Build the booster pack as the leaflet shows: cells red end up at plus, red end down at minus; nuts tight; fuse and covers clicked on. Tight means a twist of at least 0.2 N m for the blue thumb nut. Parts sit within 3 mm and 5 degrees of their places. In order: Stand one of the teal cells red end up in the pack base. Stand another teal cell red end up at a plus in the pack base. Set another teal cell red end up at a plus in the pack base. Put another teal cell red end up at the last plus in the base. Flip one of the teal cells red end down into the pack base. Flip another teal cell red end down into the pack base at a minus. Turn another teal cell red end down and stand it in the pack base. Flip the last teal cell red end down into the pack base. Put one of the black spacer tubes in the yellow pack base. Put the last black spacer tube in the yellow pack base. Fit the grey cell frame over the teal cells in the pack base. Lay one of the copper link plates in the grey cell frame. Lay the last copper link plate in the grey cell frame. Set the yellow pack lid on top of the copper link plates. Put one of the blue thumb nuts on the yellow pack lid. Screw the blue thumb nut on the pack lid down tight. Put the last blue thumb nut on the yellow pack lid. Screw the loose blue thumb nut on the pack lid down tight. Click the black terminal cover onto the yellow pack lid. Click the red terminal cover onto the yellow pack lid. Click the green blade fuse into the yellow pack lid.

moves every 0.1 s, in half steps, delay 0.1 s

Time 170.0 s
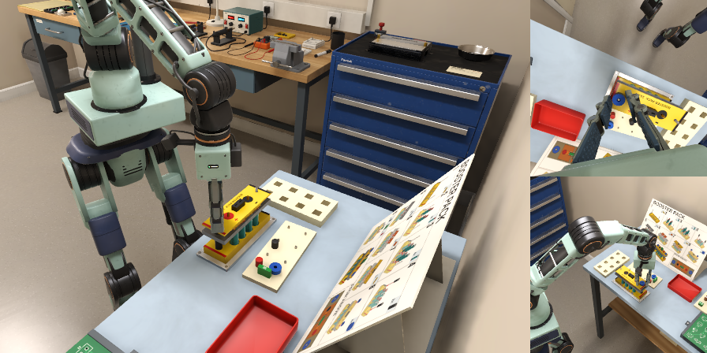C535 R476633403500600499470501595032e415516444

R500500500500388500500
R500502500500398500500
R500500500500418500500e478518477
R500500500500444500486
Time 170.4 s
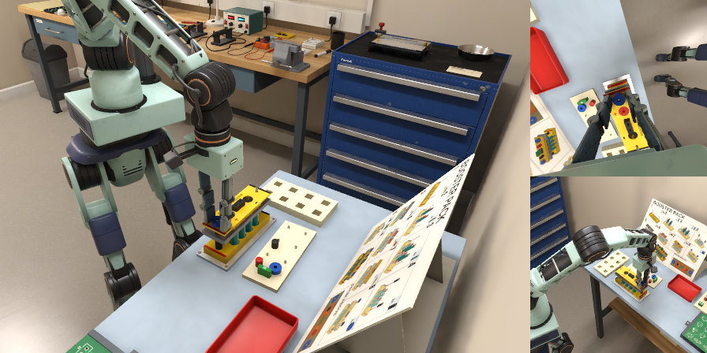C535 R476633403500600499411500545032e410519440

R500500500500472500500
hold
hold
hold
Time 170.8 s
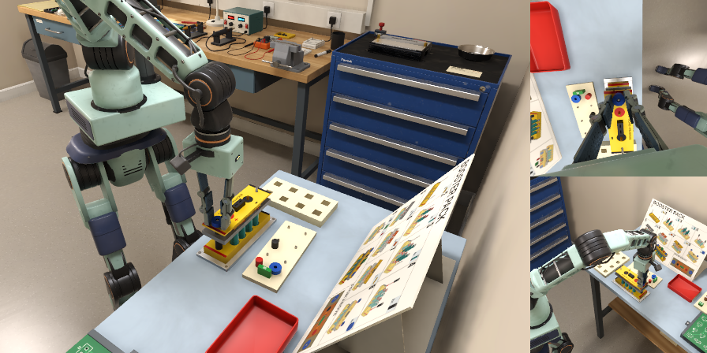C535 R476634403499600499407500538024e409520439

hold
R502500500500500500490
hold
hold
hold
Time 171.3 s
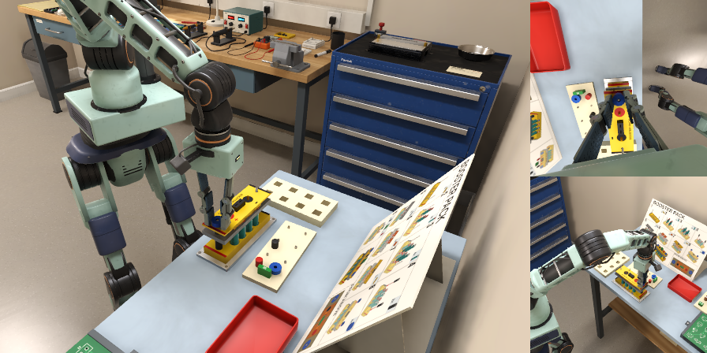C535 R476634403499600499407500538024e409520439

hold
R500500500500520500500
R500500500500544500500
R500500500500574500500
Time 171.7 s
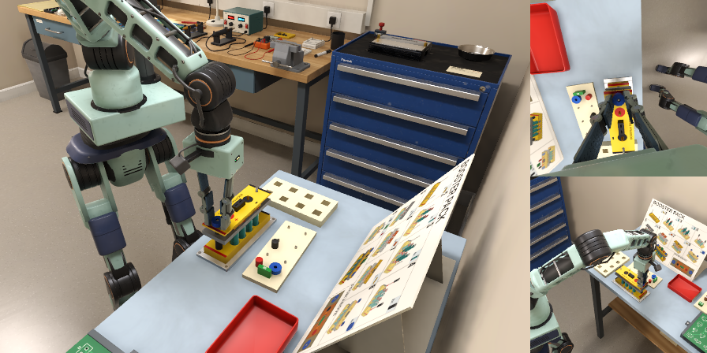C535 R476634403499600499412500547024e410519440

R500500500500600500500
R500500500500610500500
R500500500500612500500
R500500500500616500500e524486523
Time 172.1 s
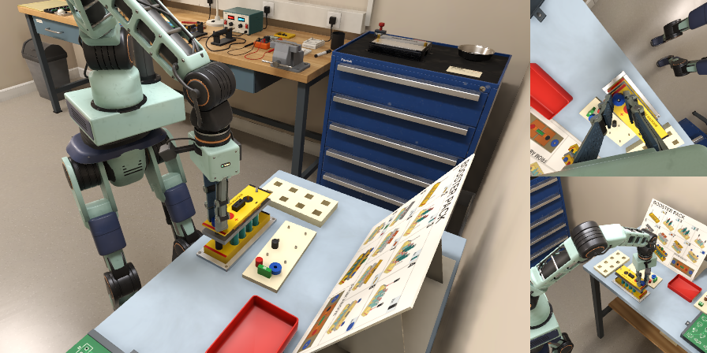C535 R476634403500600500477500597024e416515445

R500500500500618500500
R500500500500618500500
R500500500500618500500
R500500500500618500500
